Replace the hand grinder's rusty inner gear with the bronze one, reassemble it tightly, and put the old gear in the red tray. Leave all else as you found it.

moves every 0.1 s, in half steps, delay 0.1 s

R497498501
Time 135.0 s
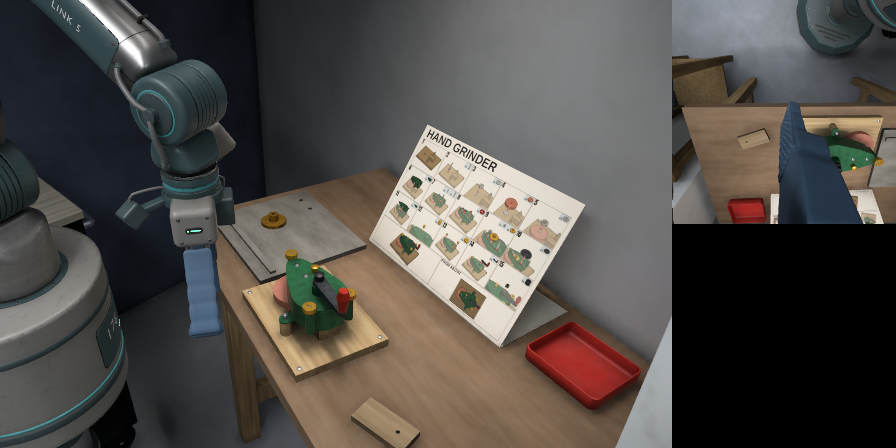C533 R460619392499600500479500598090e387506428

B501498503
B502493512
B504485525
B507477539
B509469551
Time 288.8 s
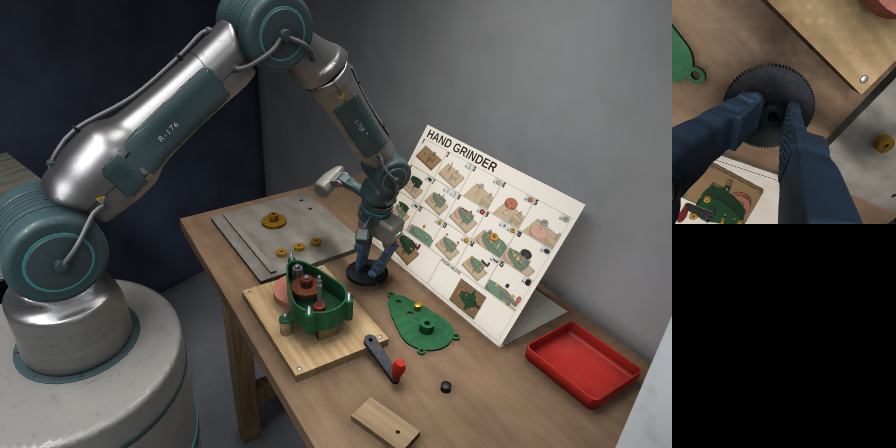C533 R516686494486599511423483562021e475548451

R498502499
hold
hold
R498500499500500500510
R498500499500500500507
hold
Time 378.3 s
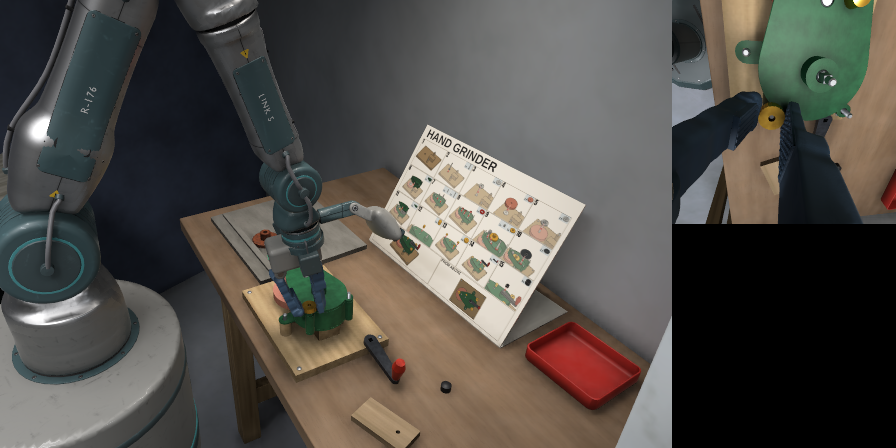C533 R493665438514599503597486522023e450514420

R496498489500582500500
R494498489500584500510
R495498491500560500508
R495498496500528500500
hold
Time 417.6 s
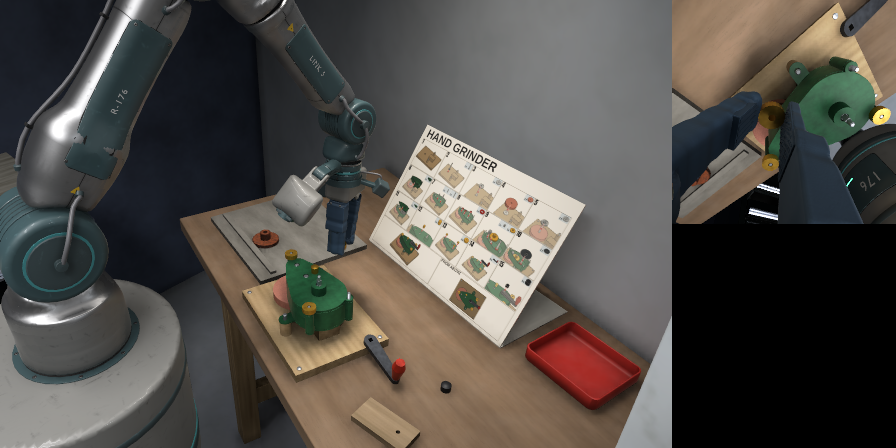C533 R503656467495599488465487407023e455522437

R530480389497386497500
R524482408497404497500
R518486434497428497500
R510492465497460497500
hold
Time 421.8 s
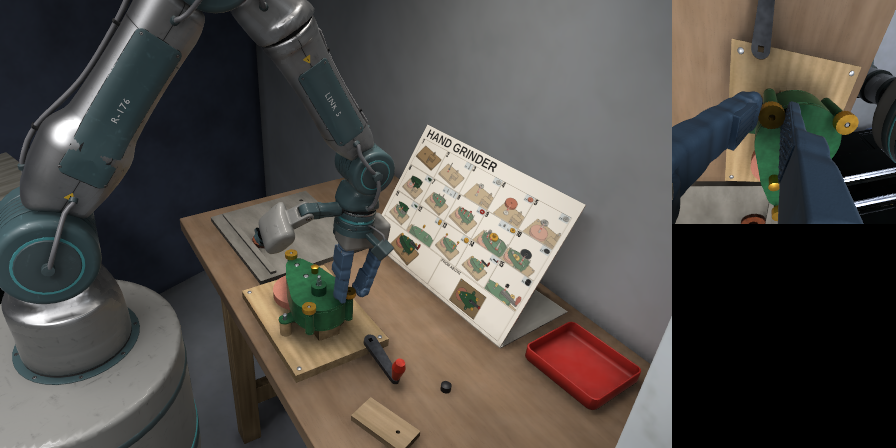C533 R504665446487599496406486470023e463523426

R499498513502624501500
R503496514502626501500
R506496511502626501500
R507496509502626501500
R510496507502626501500
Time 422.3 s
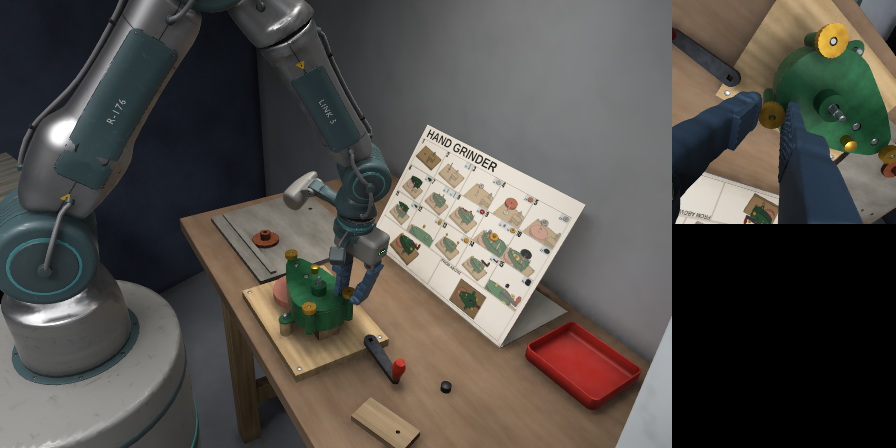C533 R505665449490599510431486571023e463522423

R512496503502626501500
R513496501500626500500
R512496497500624500500
R511496494500616500500
R509496493501610498500
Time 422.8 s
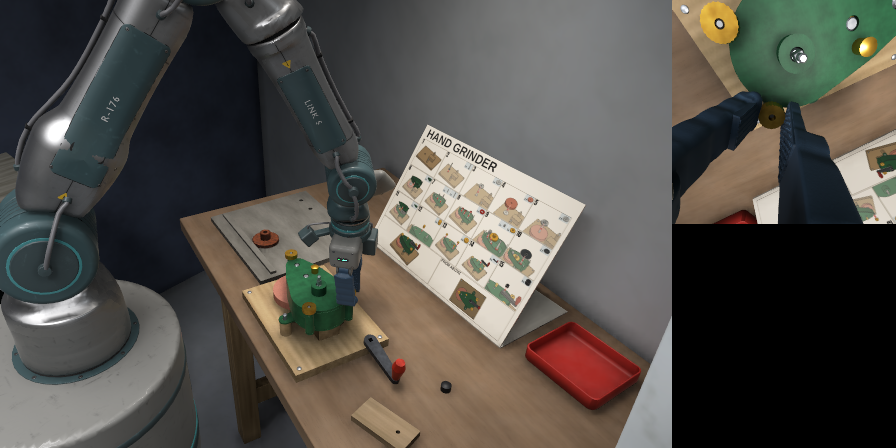C533 R508665450503599513531486594023e460520422

R506496492501602498500
R505496489500596500500
R503496488500594500500
R501496487500596500500
R499496487500596500500
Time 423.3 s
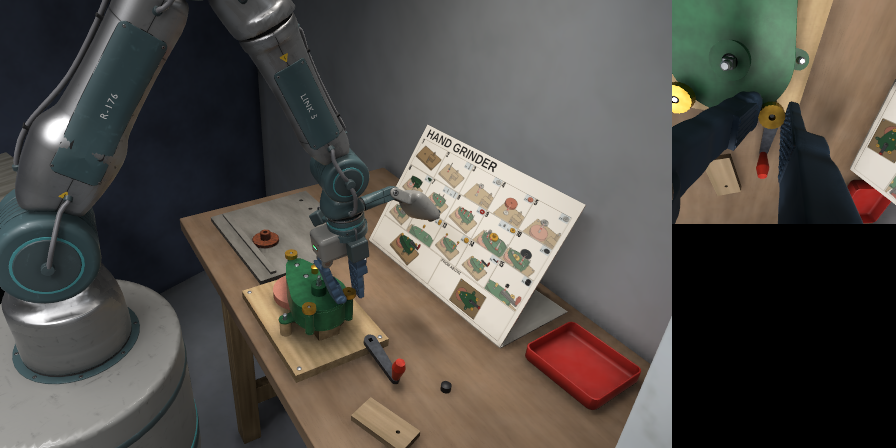C533 R510665448513599506592486537023e458519424

R497496488500598500500
R495496487500604500500
R492498488500602500510
R493496491500568500508
R495496496499528502500
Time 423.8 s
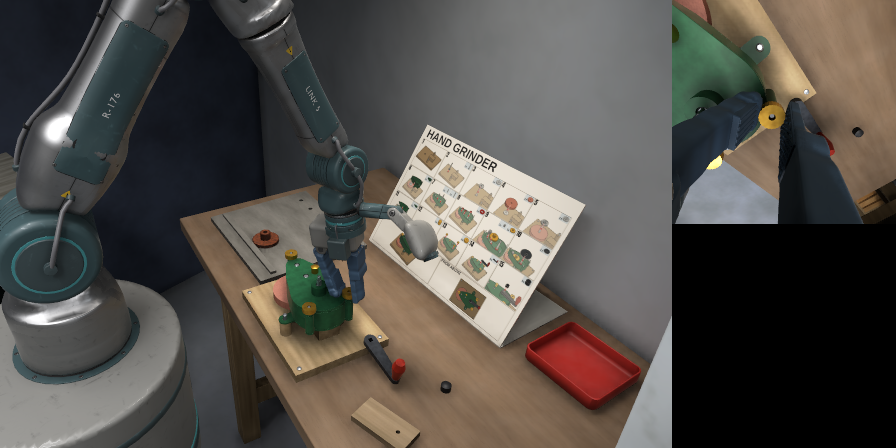C533 R510665445513599494588486454023e457520426

hold
R497498501500500500500
hold
hold
R502500505500458500500
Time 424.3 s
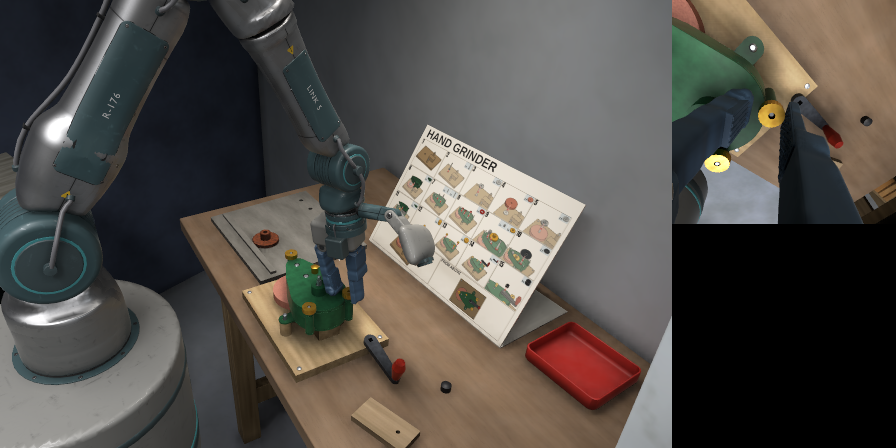C533 R510665445512599493585486450031e458520427

R507500509500414500500
R503500512498394499500
R499498513501398498500
R496498514501402498500
R495496511501402498500
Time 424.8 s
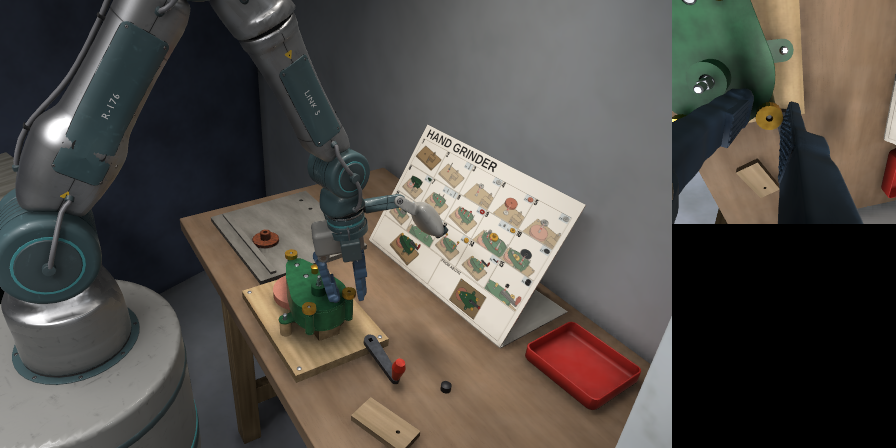C533 R511666448513599503597486518031e458520425

R493498512500402500500
R489498511500400500500
R487498510500398500500
R484496506500394500500
R481496505500386500500
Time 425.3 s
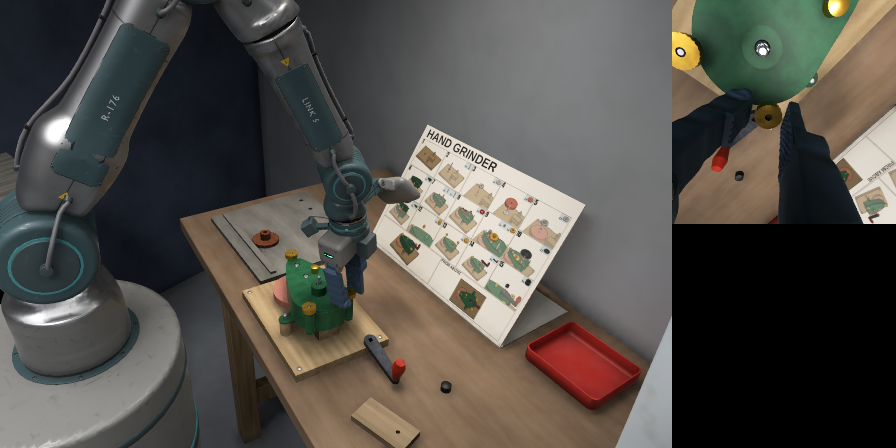C533 R509666451507599512549486586031e459520424

R480498502500378500500
R481498498502374501500
R481498494500374500500
R482498490500374500500
R483498488500374500500
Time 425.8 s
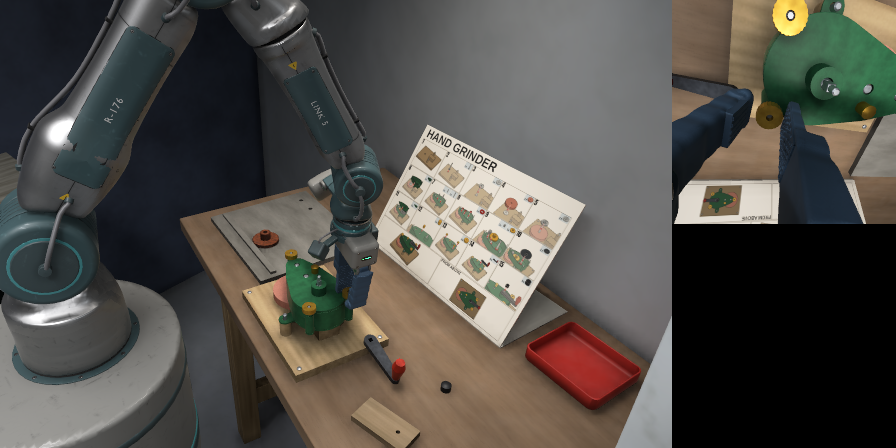C533 R505666450494599512449486585031e461521423

R487498486497374501500
R489498485497374501500
R494498484498374499500
R497498481498374499500
R502498481498374499500
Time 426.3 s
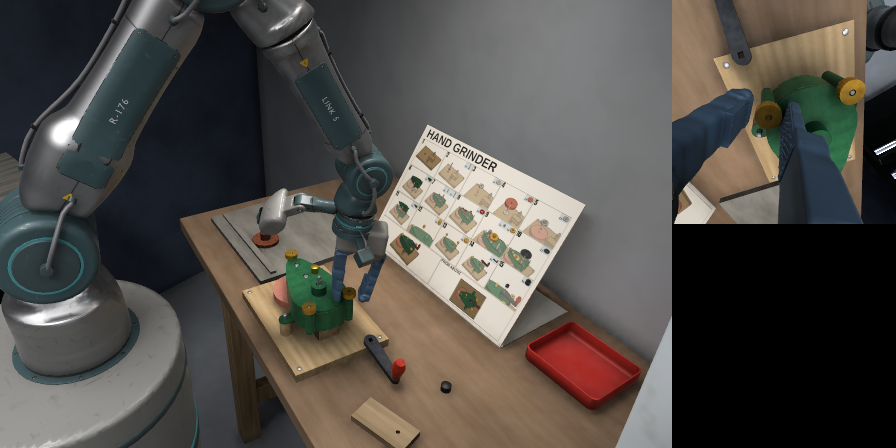C533 R503666447487599500401487492031e463523425

R505496483498374499500
R508498486498374499500
R511498489496374498500
R514498493496376498500
R514496497499376497500
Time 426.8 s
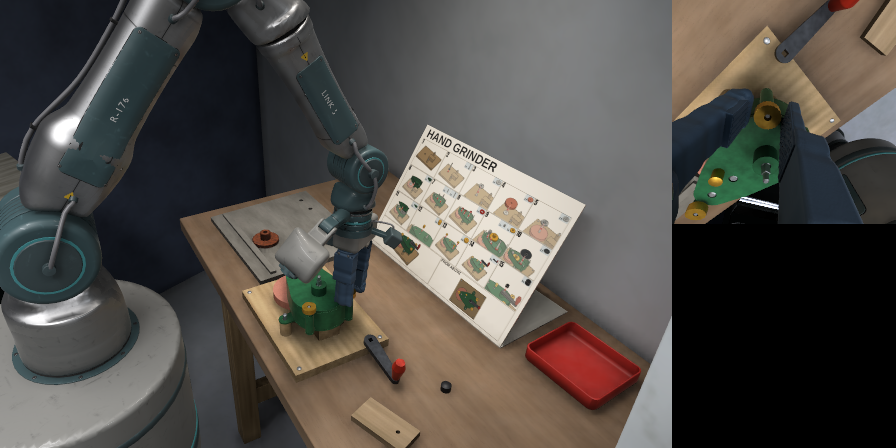C533 R506666443494599488463486408031e462523427

R513496501499374497500
R510496507499386497479
R506498507498428499500
R501498503
hold
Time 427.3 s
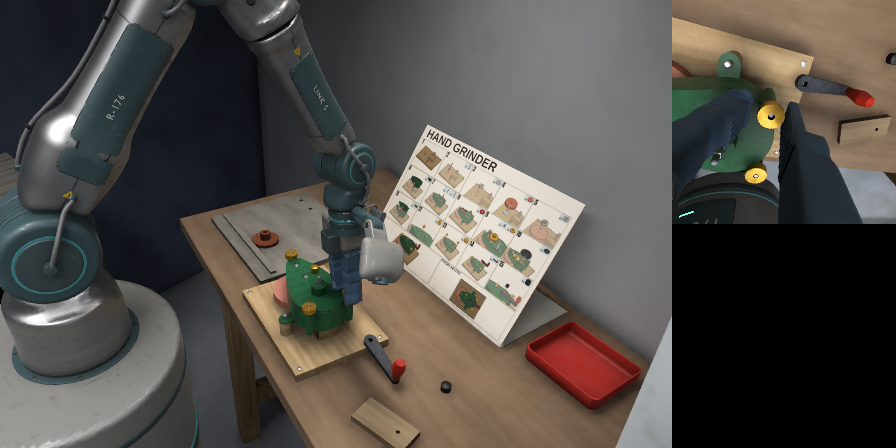C533 R509666444506599488546486412027e459521428

hold
hold
hold
hold
R493496497503548499500
R488498497503598499500
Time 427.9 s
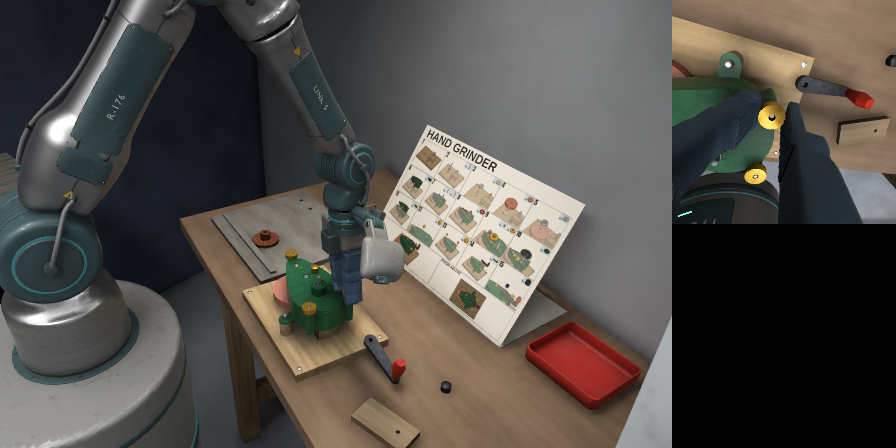C533 R509666444506599487545486412023e459521428

R484498497500626500500
R483498499499626502500
R484498502502626501500
R485498504502628501500
R488498508502628501500
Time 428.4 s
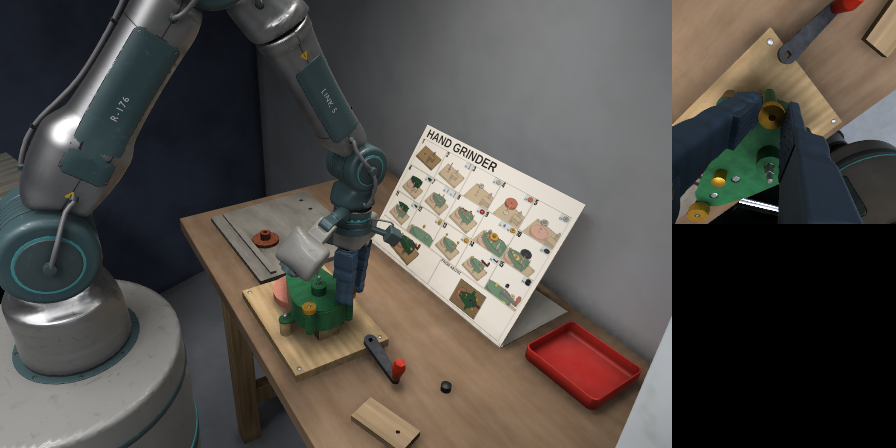C533 R505666444493599489444487418023e461523428

R489498511501628503500
R491498511501628503500
R494498513502626501500
R497498512502626501500
R500498511502628501500
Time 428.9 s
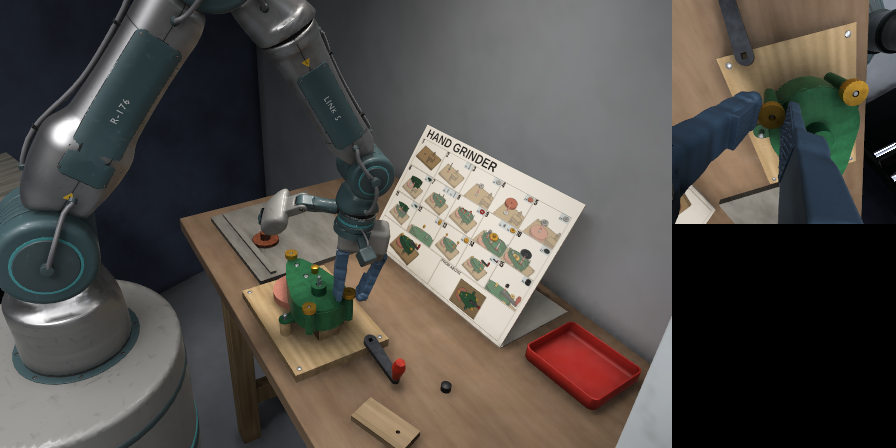C533 R504666448487599502402487513023e463523425

R504498511502628501500
R505498509502628501500
R508498508502626501500
R509498504504626502500
R510496502504628500500
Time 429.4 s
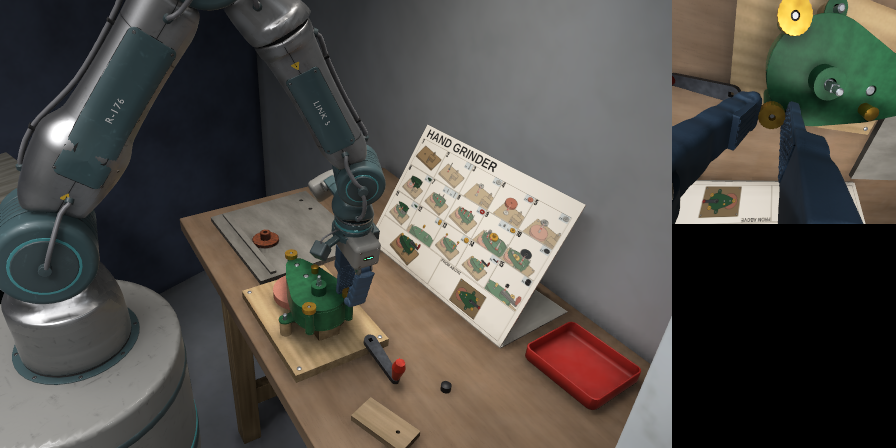C533 R506666450495599512467487593023e462522423

R510498498503626499500
R509498495503618499500
R507498494503610499500
R505498493502604501500
R503498493500598500500
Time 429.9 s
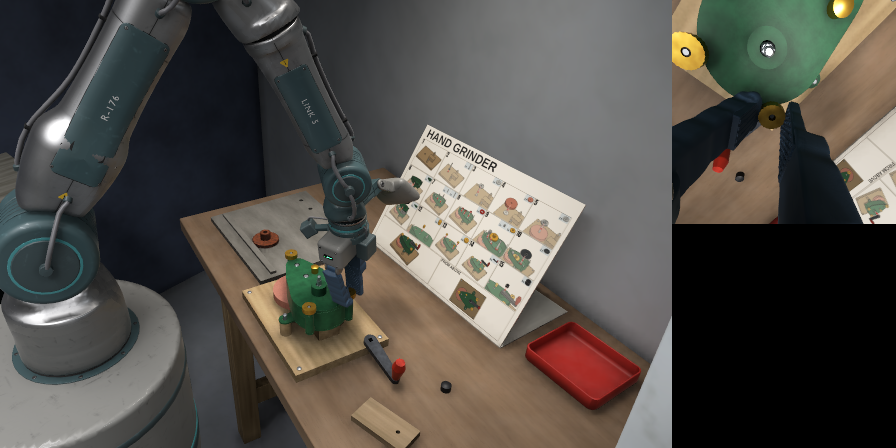C533 R510666449509599511563486576023e459520423

R503498493501594498500
R501498492501594498500
R499498491501594498500
R498498490500596500500
R496498489500600500500
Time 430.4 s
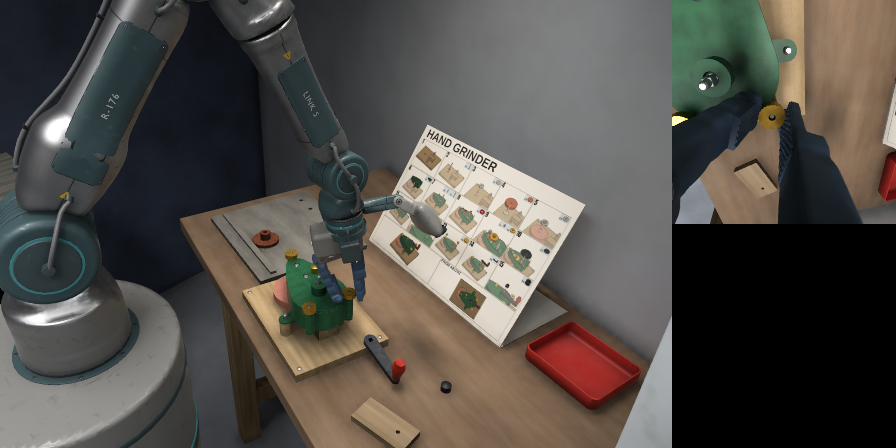C533 R511666447514599501599486505023e458520425

R496498489500602500510
R495498491500570500507
R497498497500532500500
hold
hold
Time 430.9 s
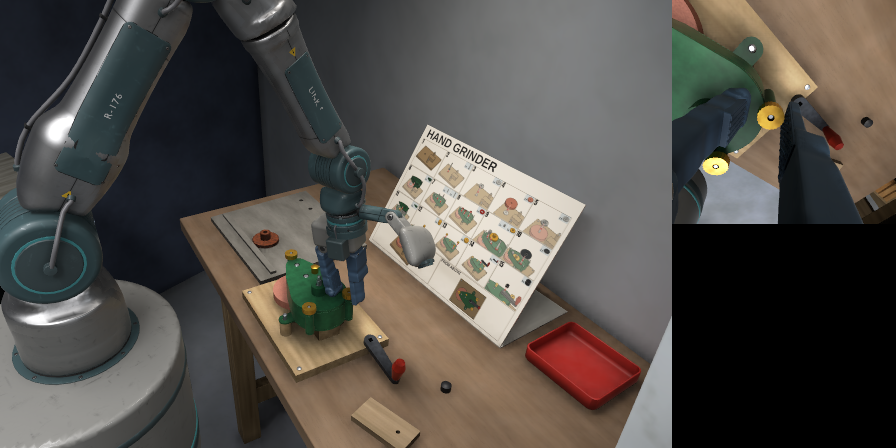C533 R510666445512599493585486449030e458520427

hold
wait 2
R500496504500456500500
R504494511500414500500
R503494512501394498500
R499496513501398498500
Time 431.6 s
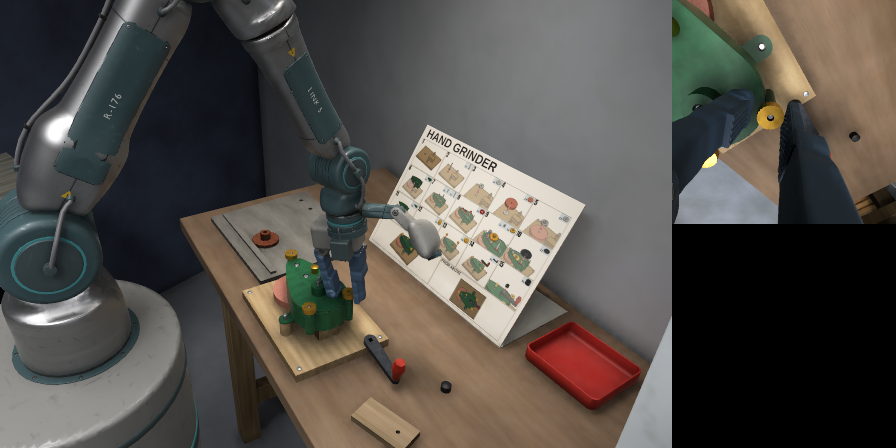C533 R511666446513599496596487475030e458520426

R495498511501402498500
R493498510500404500500
R493498512500404500500
R489498511501400498500
R487498510501396498500
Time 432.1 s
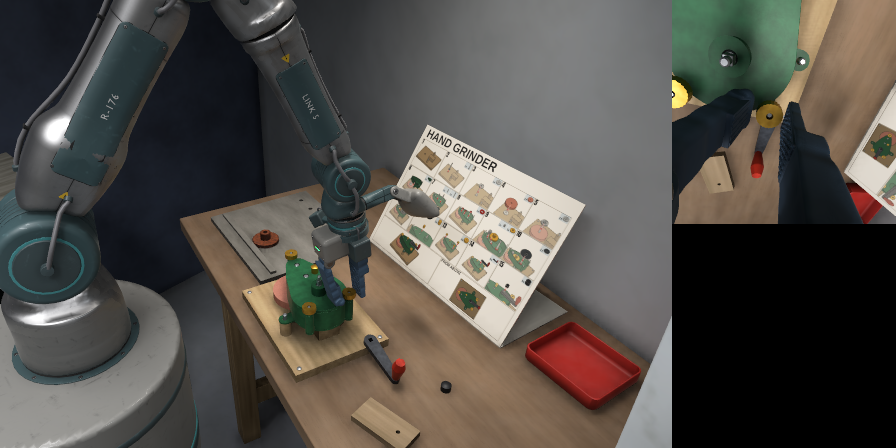C533 R511666449511599508582487556030e459520424

R484498506500394500500
R482498506500386500500
R480498502500378500500
R481496498500374500500
R481496494499374502500
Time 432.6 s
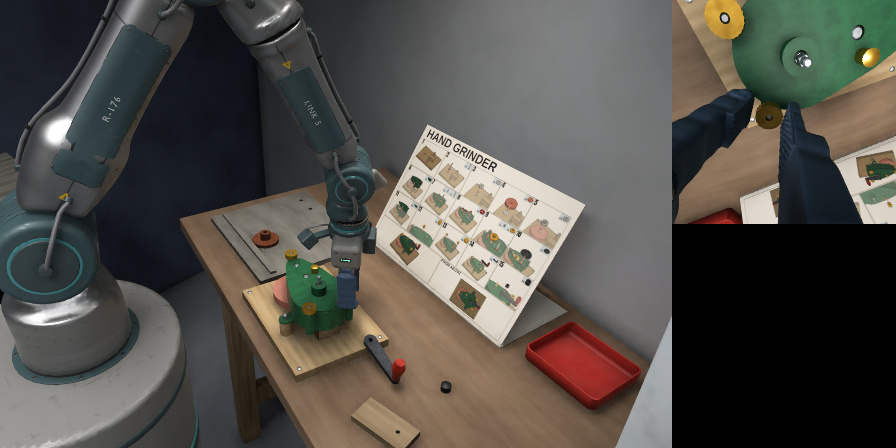C533 R507666451501599514501486599030e460521423

R482498490499374502500
R483498488500372500500
R487498486500374500500
R489498485498374499500
R494498482498374499500
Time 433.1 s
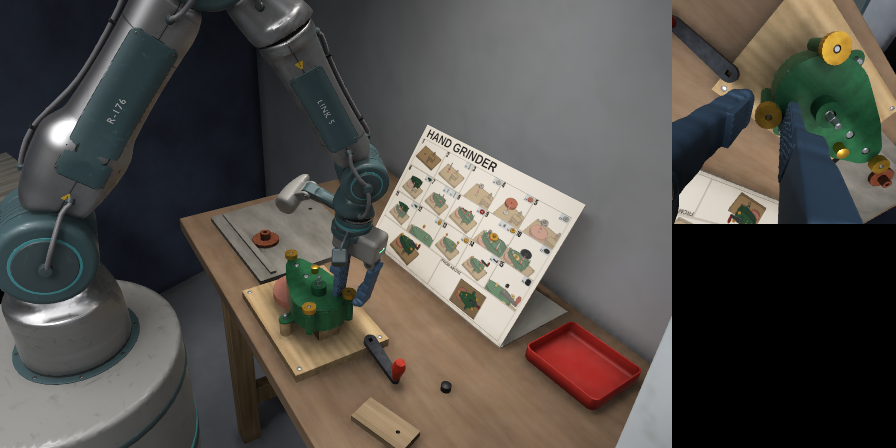C533 R504665449488599507412486545030e462522424

R497498481498374499500
R503498482498374499500
R504498485498374499500
R507498488496376498500
R511498489496376498500
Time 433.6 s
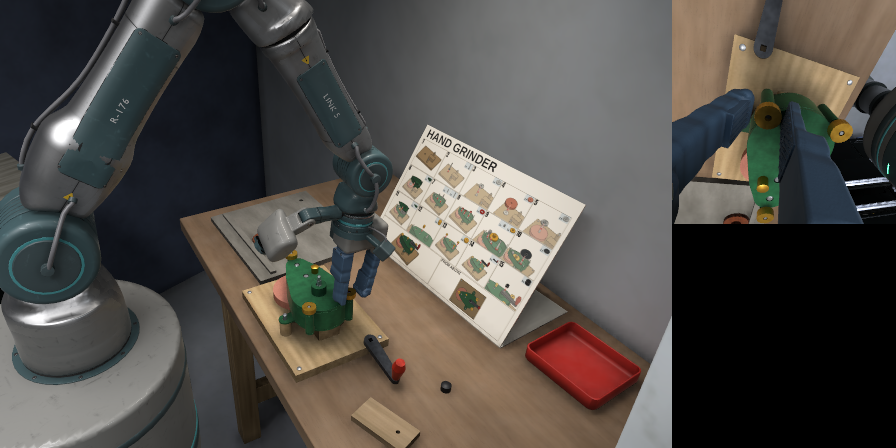C533 R504666445489599493420487441030e462523426

R514496493498374499500
R515496496498374499500
R513498501499374497500
R510498507499386497480
R506498507499428497500
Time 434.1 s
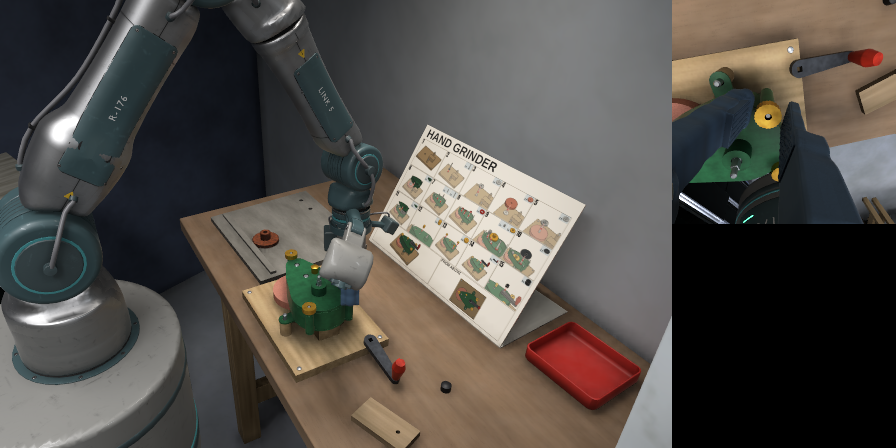C533 R508666443501599487516487402030e460522428

hold
hold
hold
hold
R493498497502550501500
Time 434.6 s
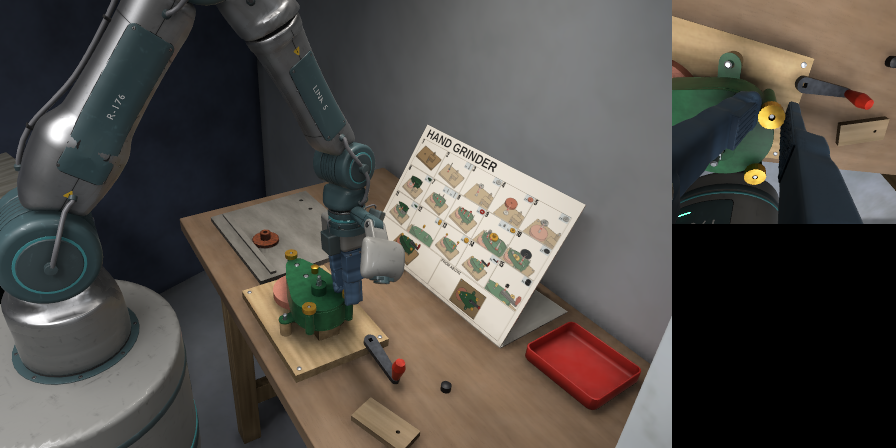C533 R509666444507599487546486412024e459521428

R486498496502598501500
R484498497502626501500
R483498499502626501500
R483498504502626501500
R484498506502626501500
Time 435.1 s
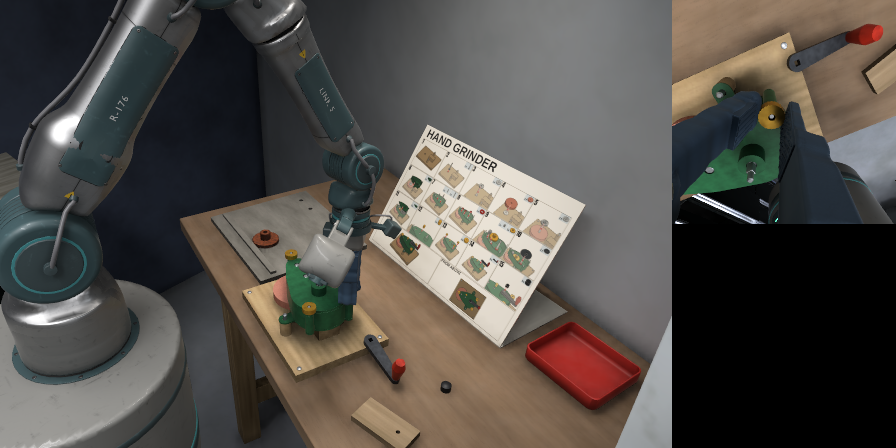C533 R506666444496599487473486405024e461523428

R488498508502628501500
R489498511502626501500
R493498512502626501500
R494498513502626501500
R497498512502628501500
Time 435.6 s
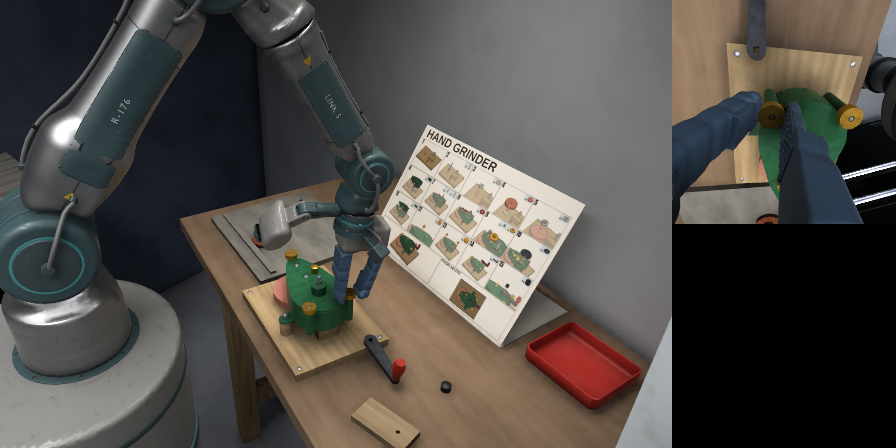C533 R504666447487599497403487480024e463523426

R502498512502628501500
R504498511502626501500
R505498509502626501500
R508498508502626501500
R509498504502628501500
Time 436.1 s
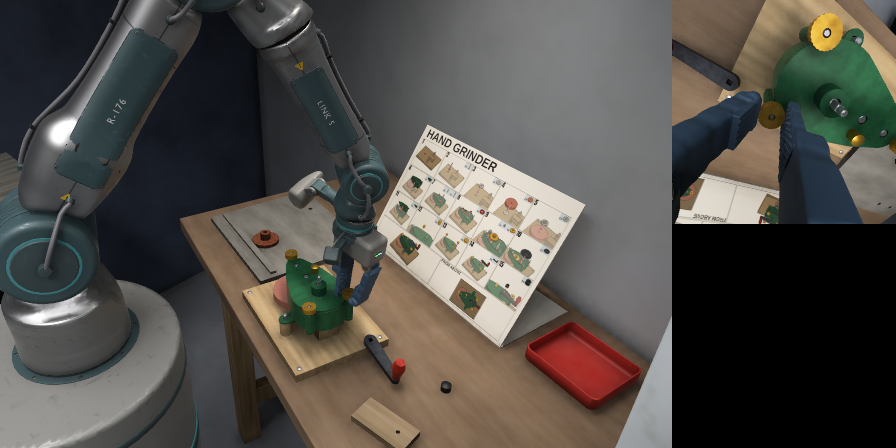C533 R505666450492599510439487578023e462522423

R510498502502626501500
R512498498503624499500
R509498495503618499500
R509498495503610499500
R506498492503604499500
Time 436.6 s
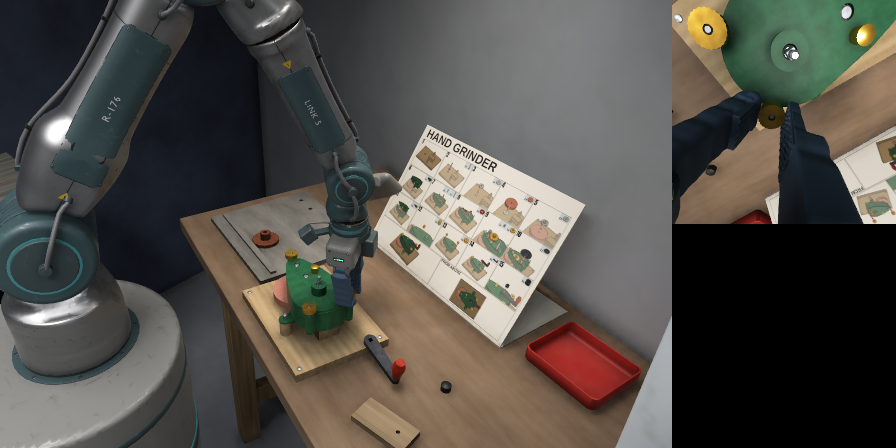C533 R509666450505599512540487591023e460520423

R504498491503598499500
R504498491501594498500
R502498490501594498500
R500498489501594498500
R498498488501596498500
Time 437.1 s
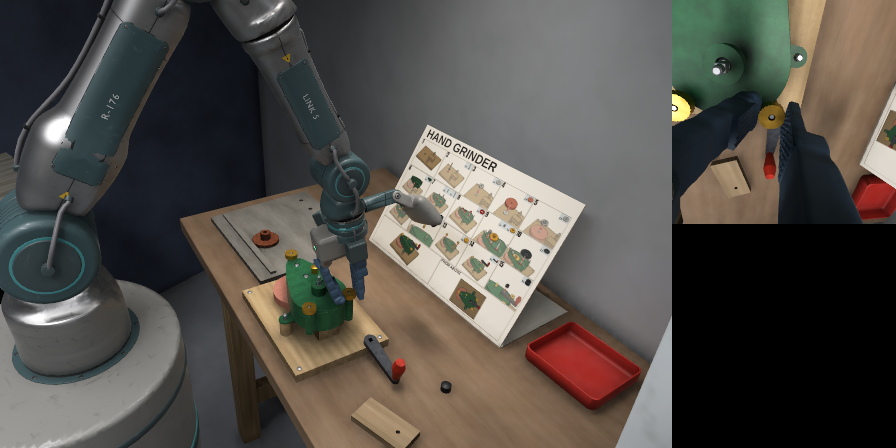C533 R511666448512599504595487529023e458520425

R497498488501600498500
R494498489501602498510
R495498491500570500507
R497498497498532499500
hold
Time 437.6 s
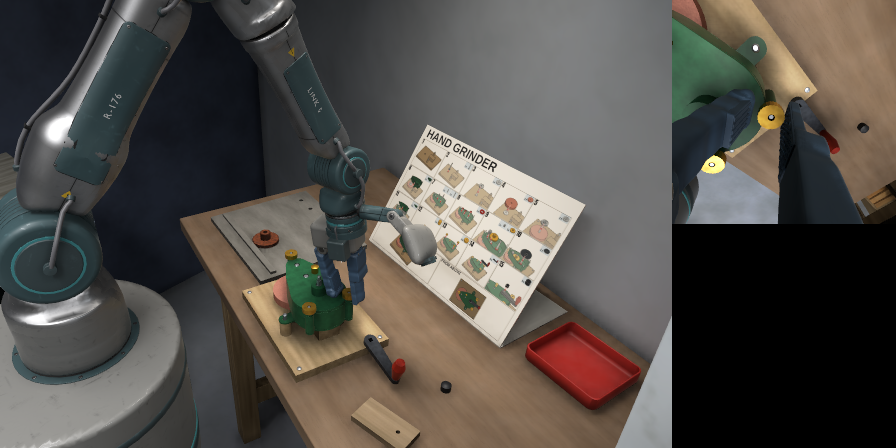C533 R510666445512599494587487452032e458520427

R497496501
hold
hold
R500496504500456500500
R505496509500414500500
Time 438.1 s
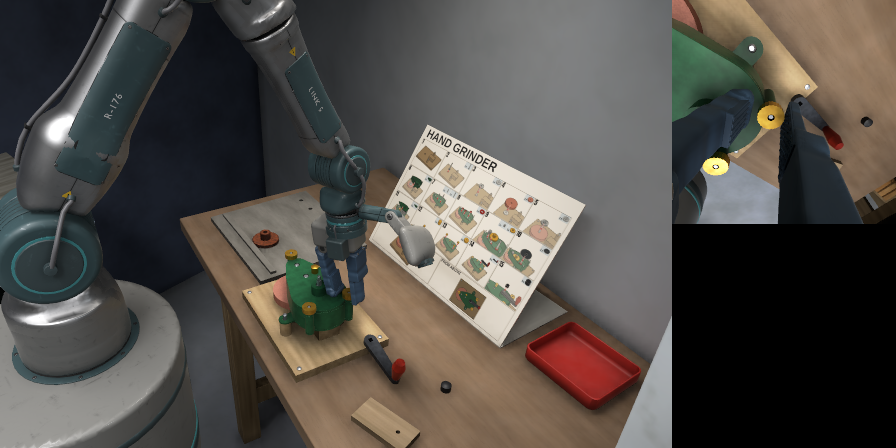C533 R510666445512599493586486451031e458521427

R503494512500394500500
R499496513501400498500
R494496513501402498500
R493498512500402500500
R493498512500402500500
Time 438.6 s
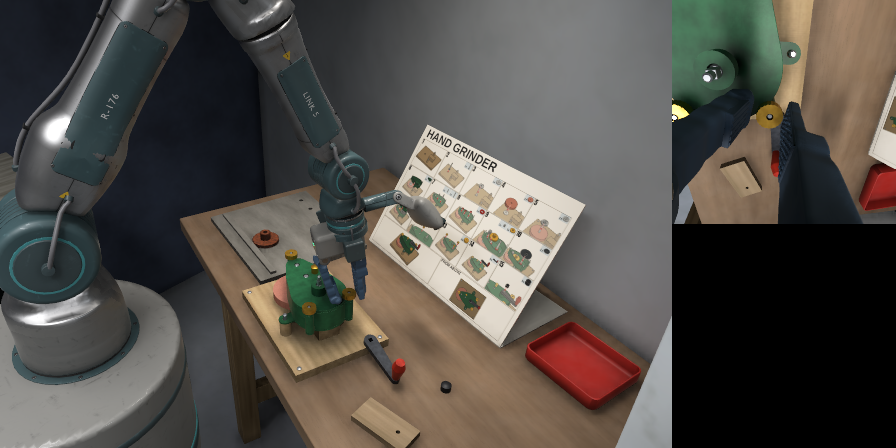C533 R511665448513599505593486534031e458520425

R489498511500402500500
R486498507502398501500
R484496506502394501500
R483498504500386500500
R481498503500378500500
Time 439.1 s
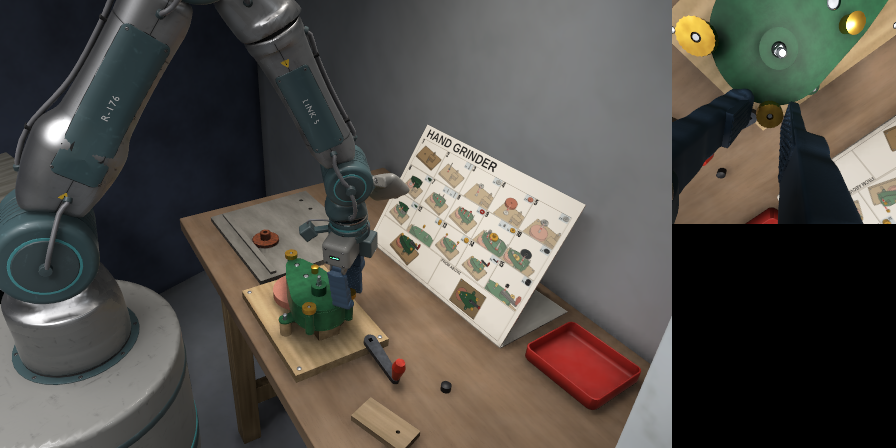C533 R509665451504599513532486594031e460520423

R480498500500372500500
R480498496500372500500
R481498490500374500500
R484498487500374500500
R488498486499374502500
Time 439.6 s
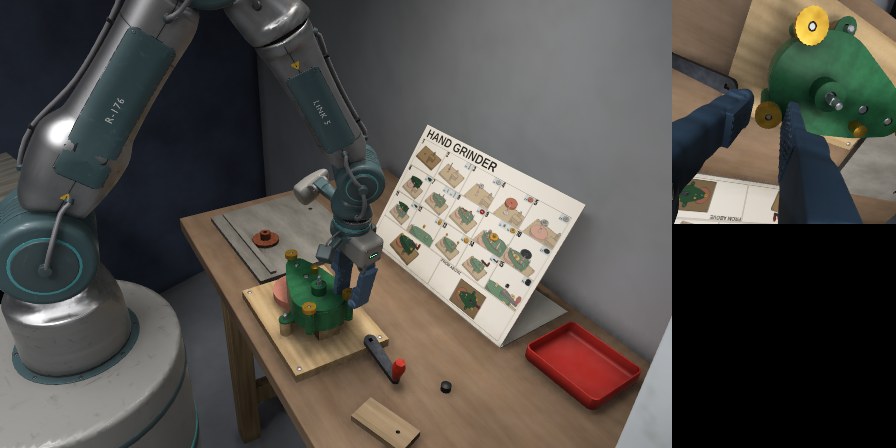C533 R505666450491599511431486571031e462522423

R491498485497374501500
R494498482498374499500
R497498481498374499500
R501498483498374499500
R504496485498376499500
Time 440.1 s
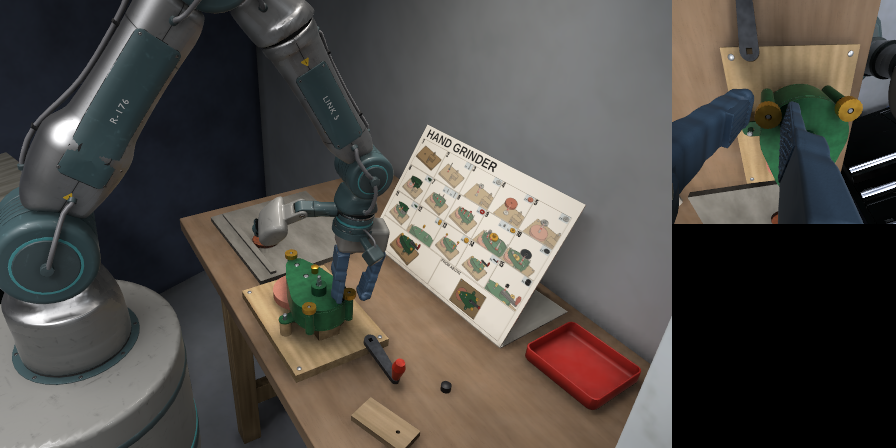C533 R504666446487599497405487470031e463523425

R508498486498376499500
R511498489498374499500
R514498493498374499500
R514496497499374497500
R513496501499376497500
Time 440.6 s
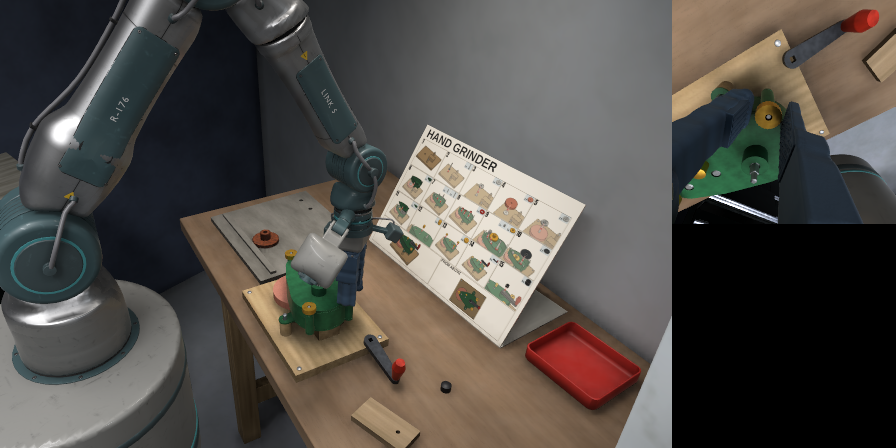C533 R507666443497599487484487402031e461523428

R510498507499386497479
R507498505499428497500
hold
hold
hold
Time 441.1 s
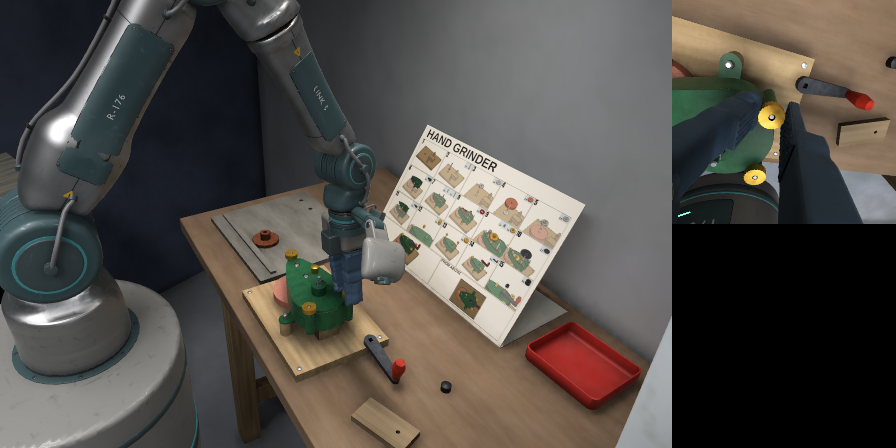C533 R509666444506599488546486412023e459521428

hold
R493498497500550500500
R486498496502598501500
R484498497502626501500
R483498499502628501500
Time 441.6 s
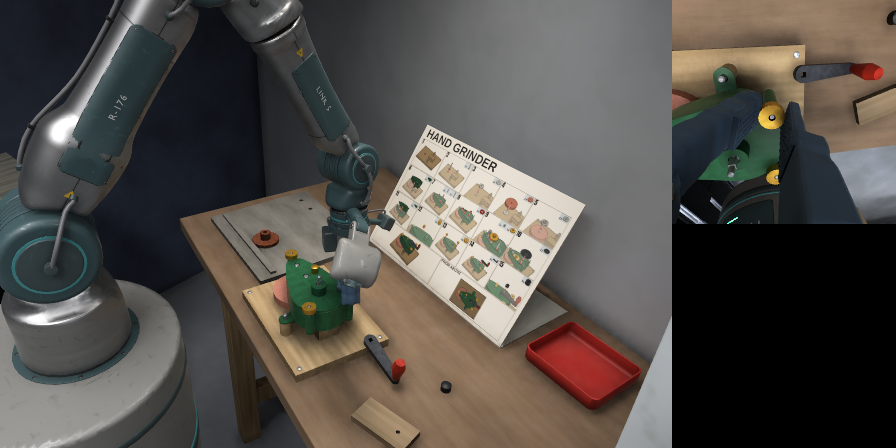C533 R508666444501599487506487401023e460522428

R484498502500628500500
R484498506502628501500
R486498507502628501500
R489498511502628501500
R491498511502628501500
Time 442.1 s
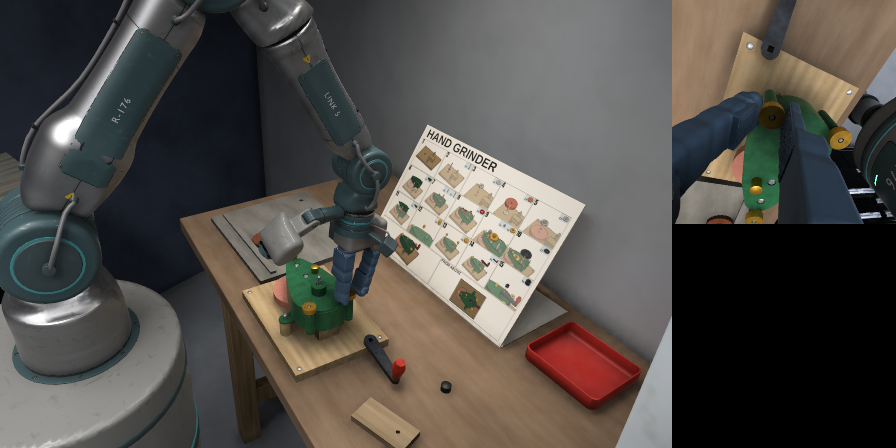C533 R505666445489599493414487450023e462523427

R494498513502626501500
R497498512502626501500
R501498513502628501500
R503498512504628502500
R507498509504628502500
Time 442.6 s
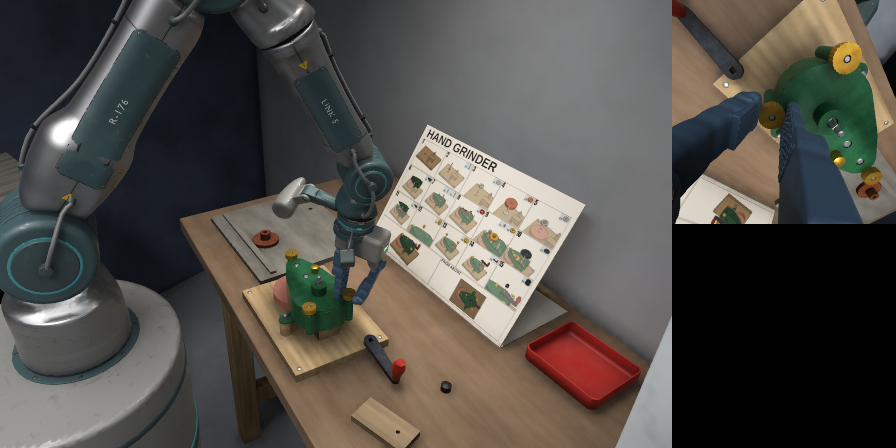C533 R505666449489599507417487554023e463523424

R508498508502626501500
R511498505502626501500
R510498502502626501500
R512498498503626499500
R511498496503618499500
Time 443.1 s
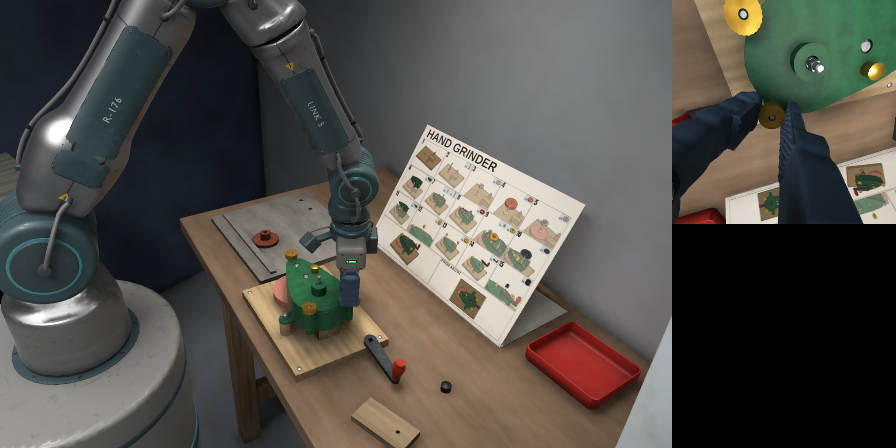C533 R508666450501599513510487599023e461521423

R509498495503610499500
R508498492503604499500
R506498492503598499500
R504498491503594499500
R502498490501594498500
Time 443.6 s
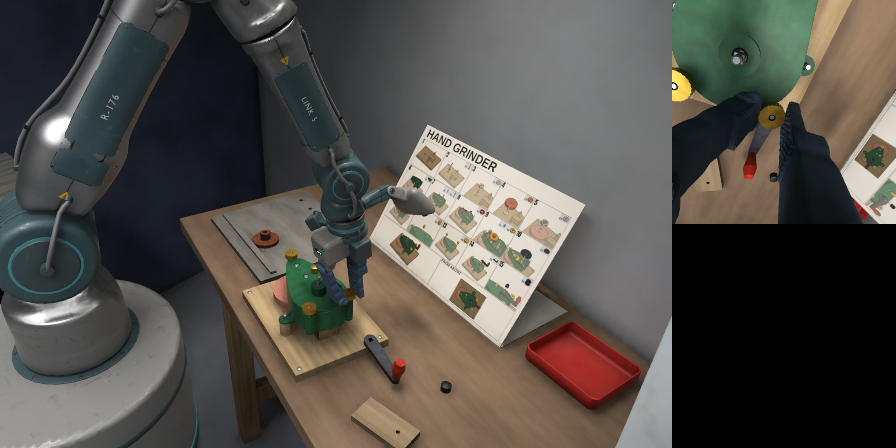C533 R510666449511599507585487551023e459520424

R500498489501594498500
R498498488500596500500
R497498488502602501500
R495498487500602500510
R495498491500572500508
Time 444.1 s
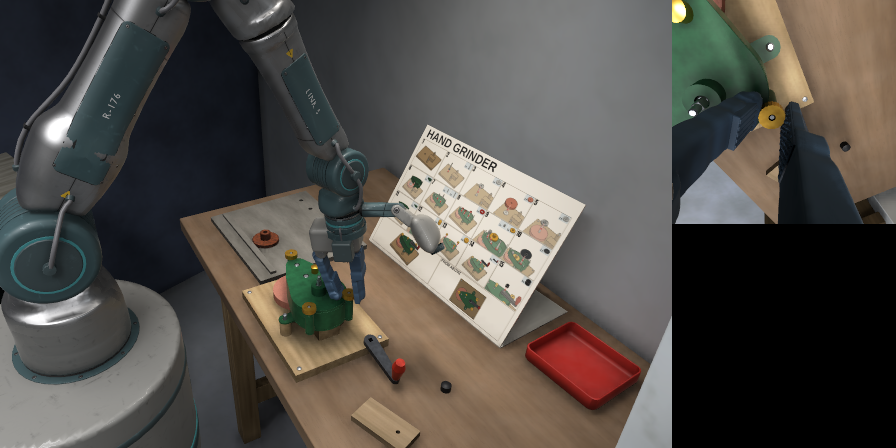C533 R510666446513599497594486470023e458520426

hold
R496498498500506500500
R497498501
hold
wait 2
R500496504500458500500
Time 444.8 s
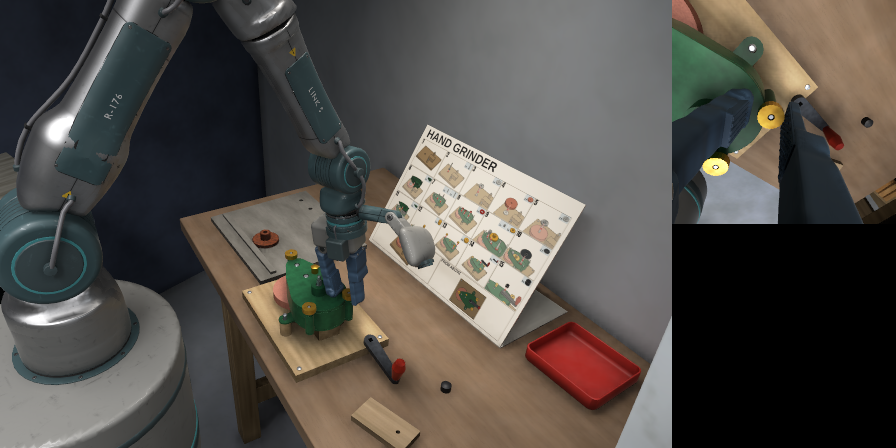C533 R510666445512599493585486450031e458521427

R505494509500414500500
R503494512500394500500
R499496513501398498500
R494498513501402498500
R493498510501402498500
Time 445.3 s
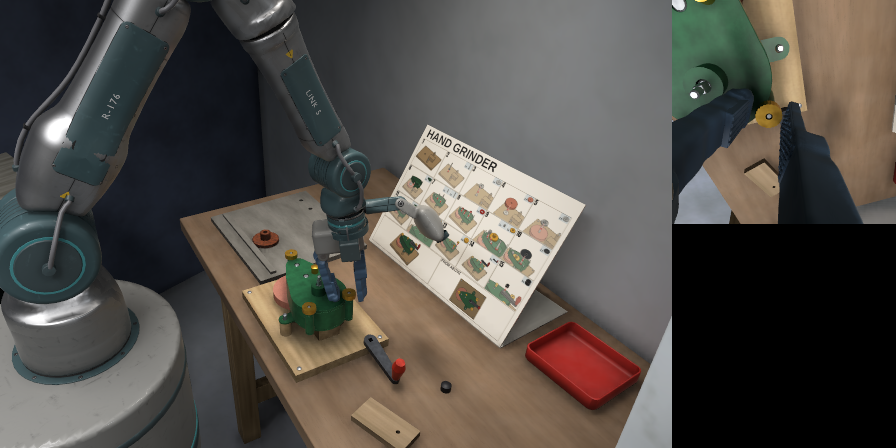C533 R511666448513599501599487510031e458520425

R493496510500402500500
R489496511500402500500
R487498510500398500500
R484498506500394500500
R483498504500386500500
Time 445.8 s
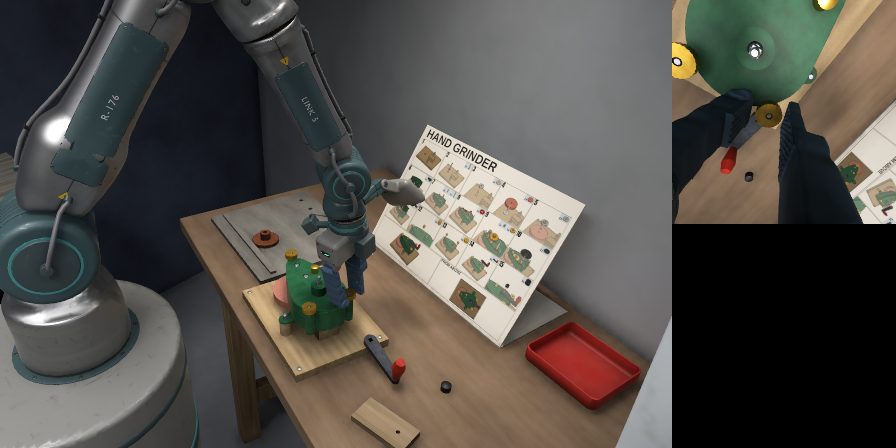C533 R509666450508599511557486581031e459520423

R481496503502378501500
R480498500502374501500
R480498496500372500500
R481498490500372500500
R483498488500374500500
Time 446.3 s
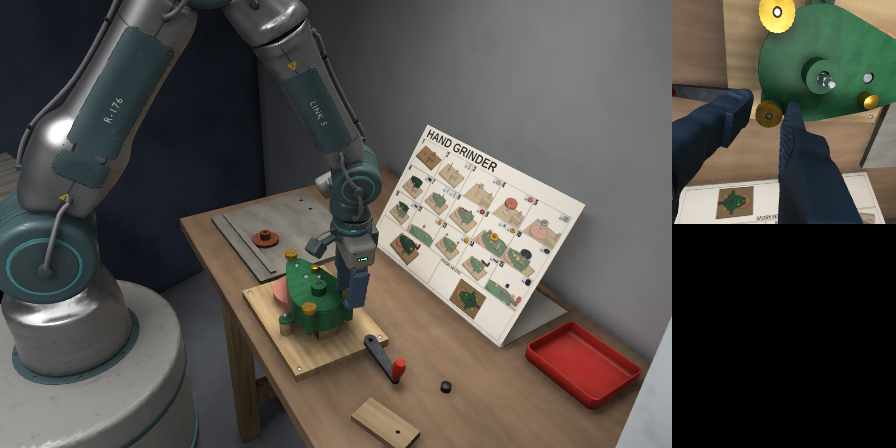C533 R506666451495599513458486590031e461521423

R488498486498374499500
R492498483498374499500
R494496482497374501500
R497498481497376501500
R501498483498376499500
